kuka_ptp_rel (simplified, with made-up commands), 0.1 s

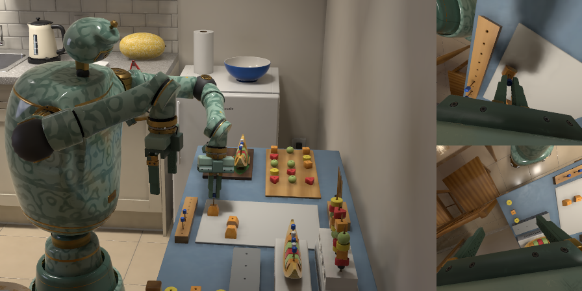R joints 135 62 -104 102 157 -130 88, 454 -344 1130, 0 0 -100, 0 100 0, 110. L joints 92 41 -97 111 107 -80 26, 453 115 872, 1 -24 -97, 92 39 -8, 11. Torso joints 285. Base. Camera 901 -1559 1721, -23 90 -37, 97 25 1

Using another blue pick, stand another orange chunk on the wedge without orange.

R: PTP_REL {A1 0.04, A2 -0.03, A3 -0.01, A4 0.05, A5 0.02, A6 0.01, A7 0.07}
L: PTP_REL {A1 1.20, A2 1.80, A3 0.38, A4 1.34, A5 1.67, A6 -0.98, A7 -0.30}
L: GRIP(8.8)
